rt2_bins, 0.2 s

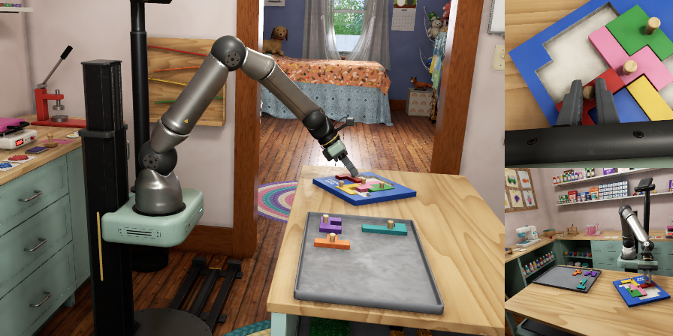R 634 201 48, 63 6 -77, 8 -100 -1, 13. Base. Camera 564 -1468 524, -15 95 -28, 99 16 3

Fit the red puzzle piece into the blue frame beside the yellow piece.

0 127 127 125 128 128 128 255 128 128 128
